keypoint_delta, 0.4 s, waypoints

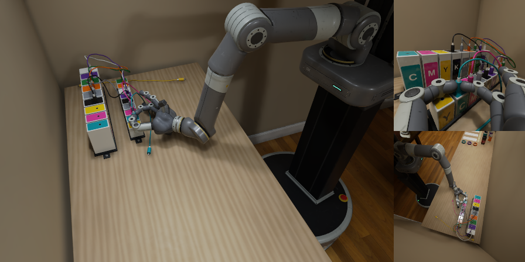R -245 739 846, -94 4 35, 35 -1 94, 4, tips 0 -16 157, 30 95 176, 0 11 160, -30 94 176. Base. Camera 813, 0 70 71, 100 0 0

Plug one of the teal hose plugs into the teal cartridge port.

R500516501502504504499504496t500521486i500500500m500466474r500500500 B500500500
